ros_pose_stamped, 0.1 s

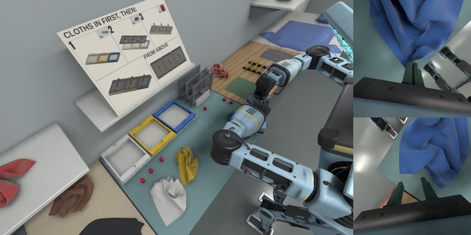R 446 -166 65, 0 0 -100, 59 81 0, 45. L 386 13 45, 0 2 -100, -90 -43 -1, 2. Base. Camera 282 596 821, 50 -42 -76, -71 -69 -9
right_pose: {position: {x: 0.4465, y: -0.1658, z: 0.0653}, orientation: {x: 0.311, y: 0.950, z: -0.002, w: 0.000}}
right_gripper: {position: 0.0454}
left_pose: {position: {x: 0.3860, y: 0.0131, z: 0.0452}, orientation: {x: -0.847, y: 0.532, z: 0.005, w: 0.008}}
left_gripper: {position: 0.0024}
base: {forward: 0.0000, left: 0.0000, turn_left: 0.000}

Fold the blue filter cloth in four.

right_pose: {position: {x: 0.4345, y: -0.1622, z: 0.0592}, orientation: {x: 0.377, y: 0.926, z: -0.002, w: 0.000}}
left_pose: {position: {x: 0.3860, y: 0.0131, z: 0.0451}, orientation: {x: -0.847, y: 0.532, z: 0.005, w: 0.008}}
left_gripper: {position: 0.0000}
base: {forward: 0.0000, left: 0.0002, turn_left: 0.000}
